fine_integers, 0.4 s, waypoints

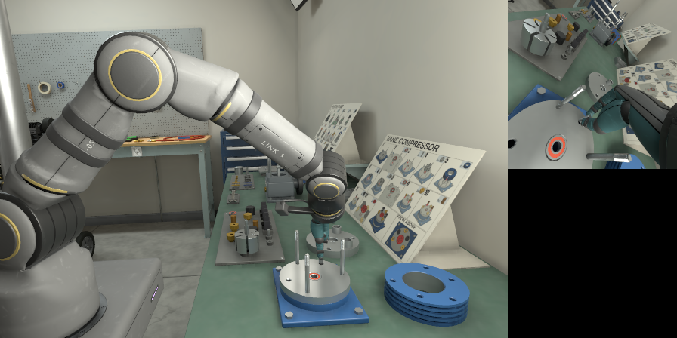R 513 164 68, 0 -2 -100, 30 95 -2, 0, tips 13 32 104, 13 49 105, 5 37 59. Base. Camera 359 -405 368, 4 98 -20, 100 -4 -4
51290,16399,6756,4805,31043,-248,0,1283,3201,10444,1328,4922,10472,526,3674,5928,0,0,0

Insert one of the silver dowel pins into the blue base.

51298,16386,5412,4801,31039,-289,50,1294,3485,10367,1349,4696,10416,521,3664,5905,-1,-18,1
